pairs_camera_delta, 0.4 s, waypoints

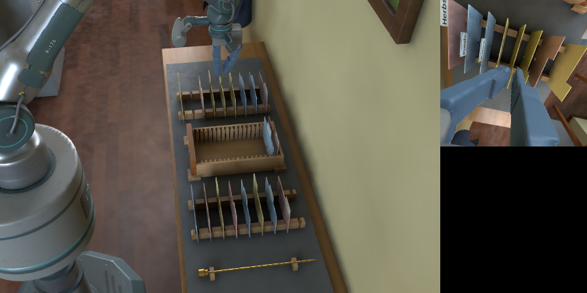R 0 -230 1465, -2 69 72, -99 8 -10, 8. Base. Camera 1041, 1 -69 -73

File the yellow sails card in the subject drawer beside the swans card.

position x=-6 y=-11 z=+18 rotation rx=+0.4 ry=-0.1 rz=+0.0 grip=+1 | base forward=+0 left=+0 turn_left=+0.0
